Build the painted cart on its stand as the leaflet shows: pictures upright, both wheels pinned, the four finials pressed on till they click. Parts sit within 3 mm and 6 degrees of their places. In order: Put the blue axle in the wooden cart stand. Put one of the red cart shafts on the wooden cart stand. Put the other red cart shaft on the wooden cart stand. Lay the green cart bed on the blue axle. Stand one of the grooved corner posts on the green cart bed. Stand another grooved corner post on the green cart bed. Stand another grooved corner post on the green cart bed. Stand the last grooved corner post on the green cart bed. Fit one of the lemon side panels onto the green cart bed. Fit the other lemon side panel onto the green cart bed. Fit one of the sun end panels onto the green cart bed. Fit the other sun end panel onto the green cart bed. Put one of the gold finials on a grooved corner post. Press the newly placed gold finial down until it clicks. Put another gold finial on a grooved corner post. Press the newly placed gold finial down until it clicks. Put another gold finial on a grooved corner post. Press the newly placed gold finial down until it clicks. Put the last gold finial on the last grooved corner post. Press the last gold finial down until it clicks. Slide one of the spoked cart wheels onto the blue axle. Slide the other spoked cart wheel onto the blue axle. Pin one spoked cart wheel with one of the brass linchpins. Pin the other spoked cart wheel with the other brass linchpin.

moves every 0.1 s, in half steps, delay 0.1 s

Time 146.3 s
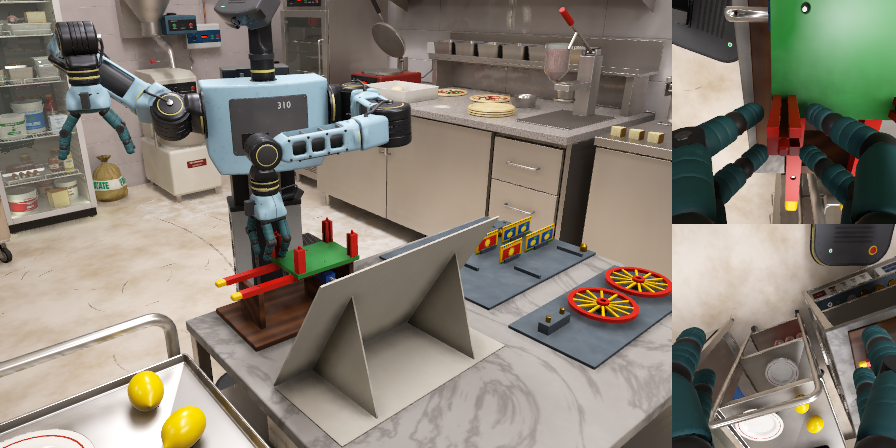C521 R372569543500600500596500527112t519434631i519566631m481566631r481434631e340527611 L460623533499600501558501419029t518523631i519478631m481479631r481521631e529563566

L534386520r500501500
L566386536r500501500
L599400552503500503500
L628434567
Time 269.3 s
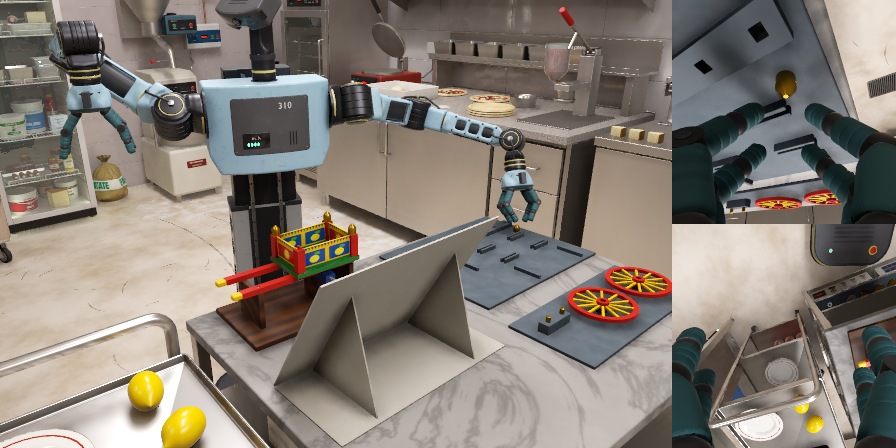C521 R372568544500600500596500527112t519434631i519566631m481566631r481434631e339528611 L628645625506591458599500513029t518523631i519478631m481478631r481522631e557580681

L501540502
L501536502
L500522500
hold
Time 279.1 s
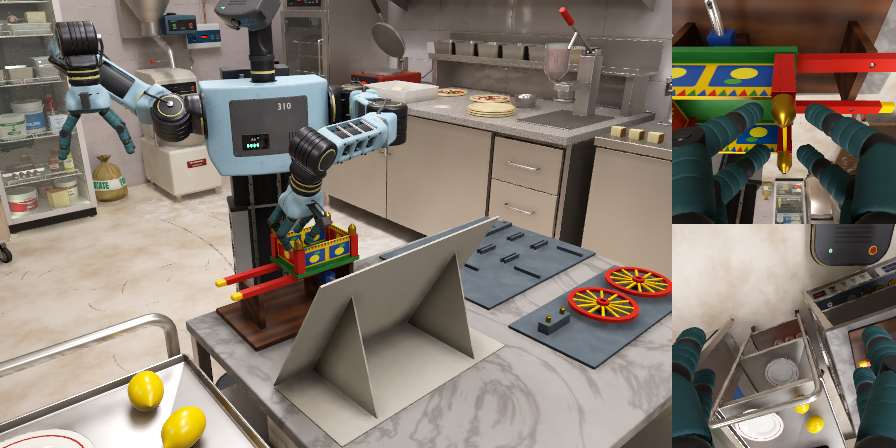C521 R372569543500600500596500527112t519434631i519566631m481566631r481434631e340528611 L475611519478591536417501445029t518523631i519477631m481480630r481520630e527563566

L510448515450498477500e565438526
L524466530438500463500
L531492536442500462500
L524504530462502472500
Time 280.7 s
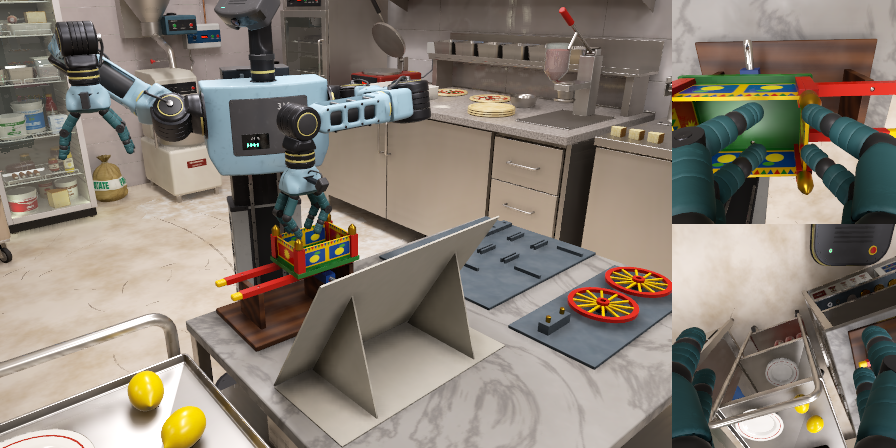C521 R372568544500600500596500527112t519434631i519566631m481566631r481434631e339528611 L480608523499600499417499445026t518520629i519477631m481478631r481522631e540553571

Lt500504503
Lt500505503
L505522504t500506504
L505502504
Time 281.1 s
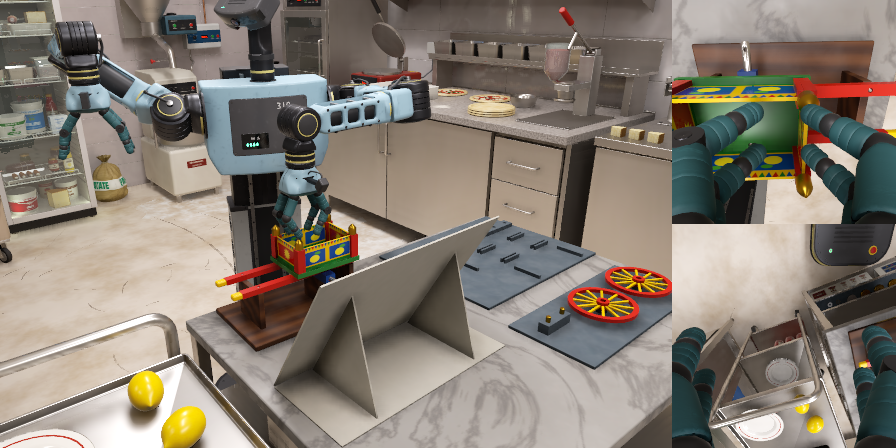C521 R371569544500600500596500527112t519434631i519566631m481566631r481434631e339528611 L480608523499600497417498445026t518520629i519477631m481478631r481522631e540553571

L503482503t500507504
L504480501
hold
L501488504t500499500
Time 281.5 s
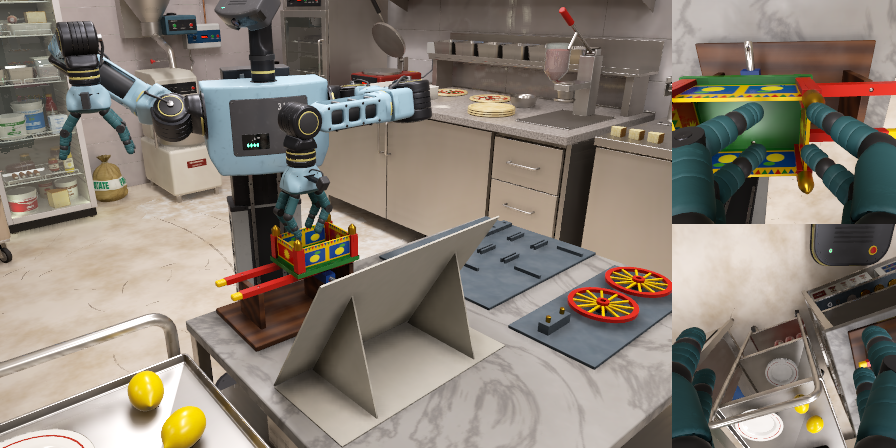C521 R372569543500600500596500527112t519434631i519566631m481566631r481434631e340528611 L480607522499600500417499445033t518526633i519477631m481478631r481522631e540552571

L500492506t500497498
Lt500496498
hold
hold
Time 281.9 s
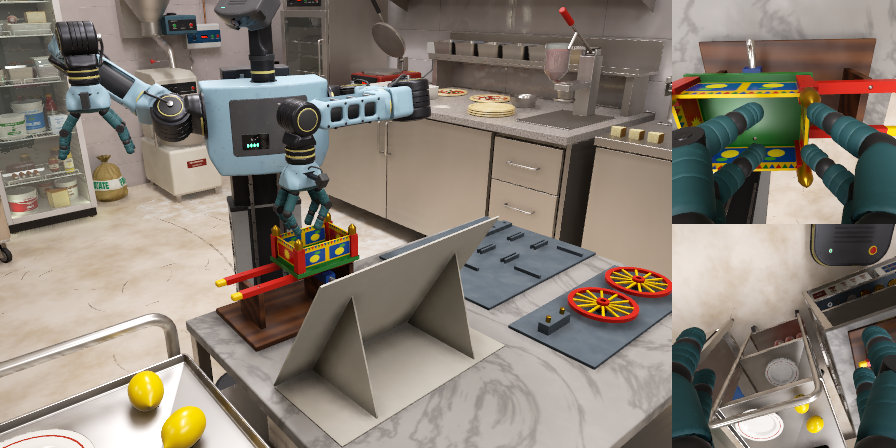C521 R372568543500600500596500527112t519434631i519566631m481566631r481434631e340528611 L480606523500600500417500445030t518523631i519477631m481478631r481522631e540551571

hold
L501500502
L501500502
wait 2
L510474503496496499500
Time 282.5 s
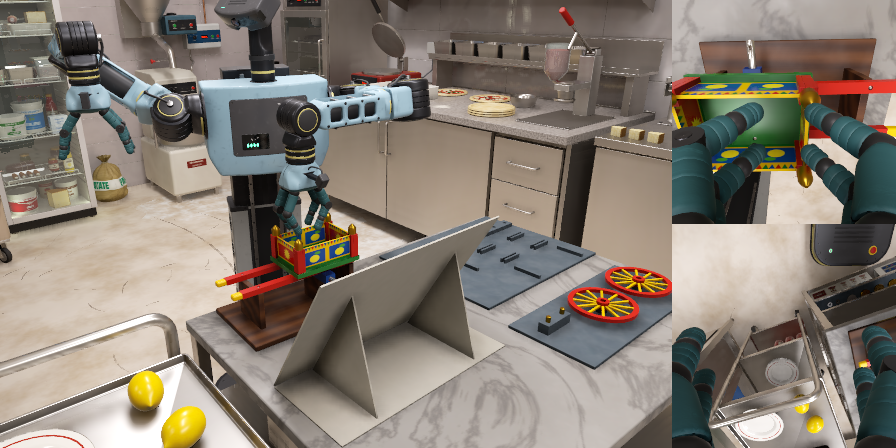C521 R372568543500600500596500527112t519434631i519566631m481566631r481434631e340528611 L480606523500600500417500445029t518523631i519477631m481478631r481522631e539552571

L525450505492492498500
L562440508488484497500
L599450512484480497500
L635472517480472496500
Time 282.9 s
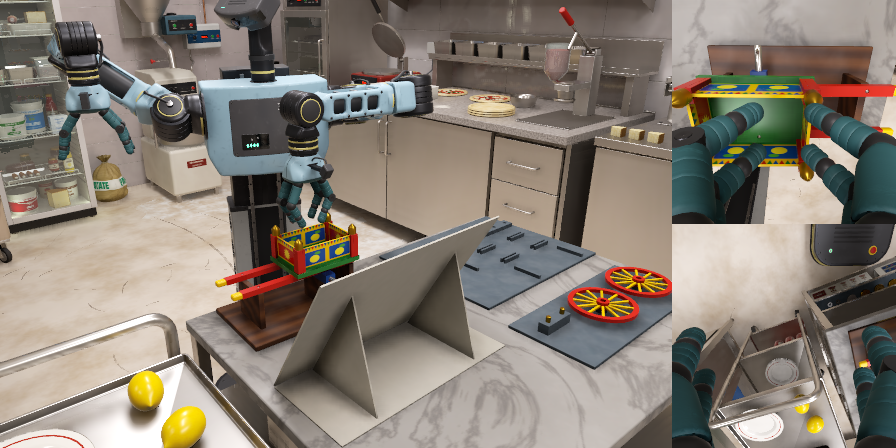C521 R371569543500600500596499527112t519434631i519566631m481566631r481434631e340528611 L485599523501600496419499441029t518523631i519477631m481478631r481522631e545548575

L657490519478470498500
L667508520476466497500
L671518521474464496500
L671526521471462498500e594524620
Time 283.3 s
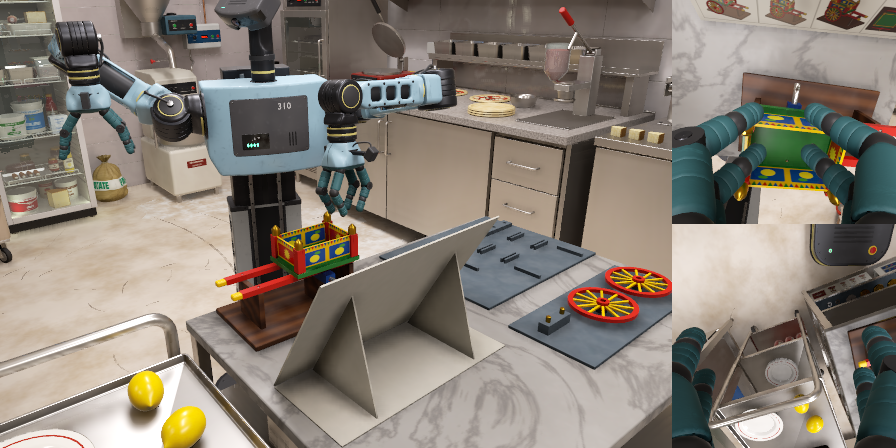C521 R372568543500600500596499527112t519434631i519566631m481566631r481434631e339528611 L509598525504599484430491429029t518523631i519477631m481478631r481522631e563549590

L670530523469460499500e583528627
L668536523468460501500
L668540523466460502500
L667544522465460504500
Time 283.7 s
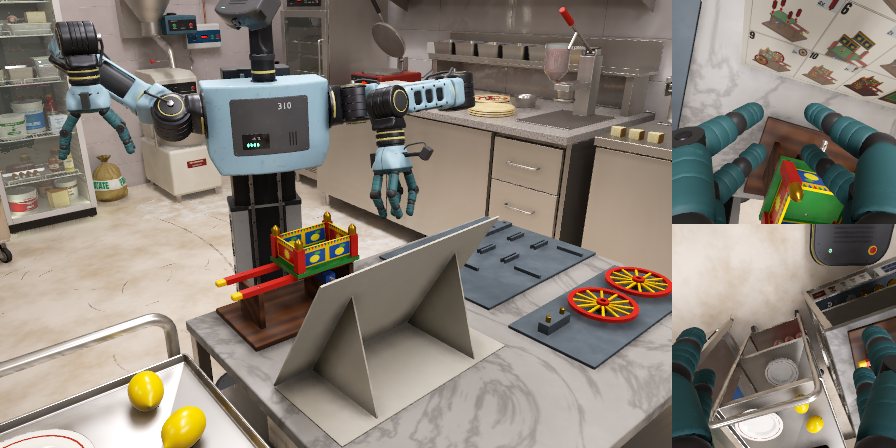C521 R372568543500600500596499527112t519434631i519566631m481566631r481434631e339528611 L535602527508595469446478419029t518523631i519477631m481478631r481522631e575555610

L667548522465460506500
L666550524464460508500
L667552522462462508500
L667552522462462510500
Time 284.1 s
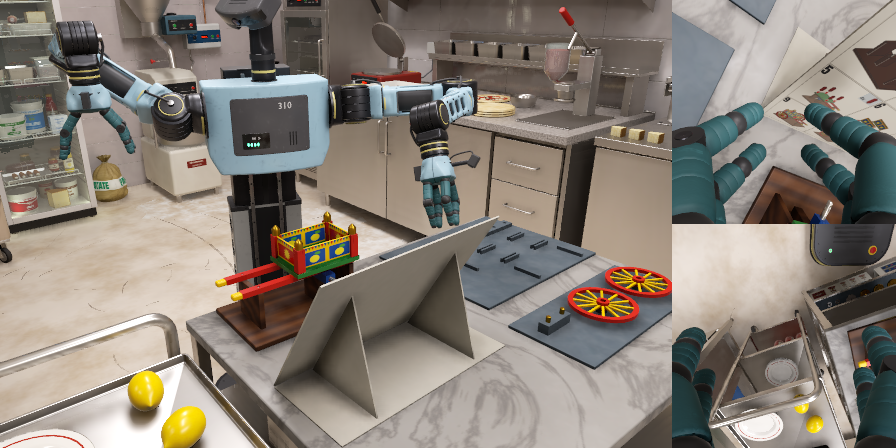C521 R372568543500600500596500527112t519434631i519566631m481566631r481434631e339528611 L561610530512588454466460415029t518522631i519477631m481478631r481522631e579561629

L667554522461464511500
L665554522463466514500
L665554522463468514500
L665556520463468514500
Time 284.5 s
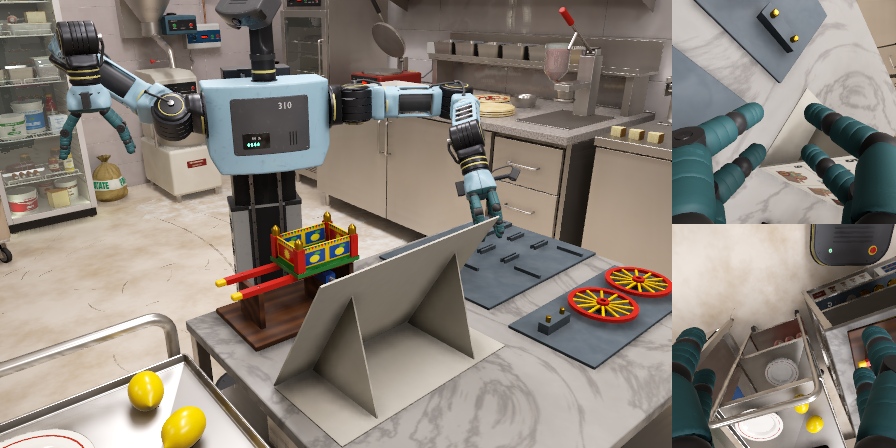C521 R372568543500600500596500527112t519434631i519566631m481566631r481434631e339528611 L586618532516579440485442420029t518522631i519477631m481478631r481522631e579565641

L665556520463470514500
L662558517464472514500
L658560516466476515500
L646564508469478514500
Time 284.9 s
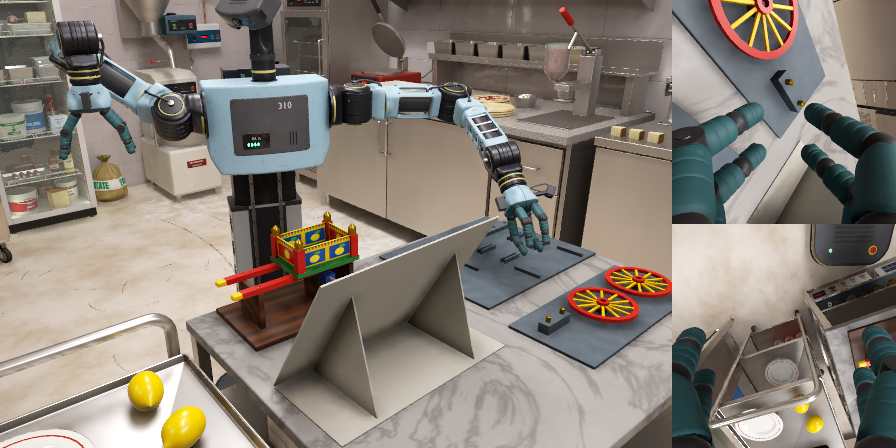C521 R372568543500600500596500527112t519434631i519566631m481566631r481434631e339528611 L611627534519568430502428431029t518522631i519477631m481478631r481522631e579566642

L634566500472480510500
L608570488477482508500
L578576482482484505500
L545562482
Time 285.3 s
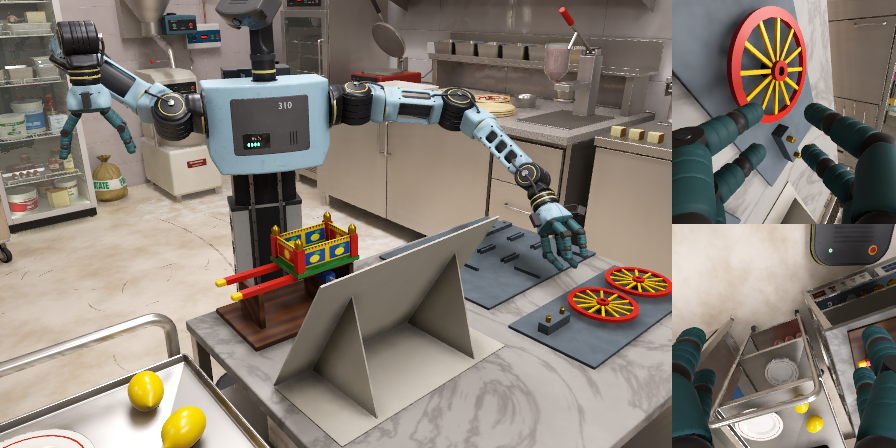C521 R372568543500600500596500527112t519434631i519566631m481566631r481434631e339528611 L631637533521560423513420442029t518522631i519477631m481478631r481522631e579573631

L520540489
L506518495
hold
hold
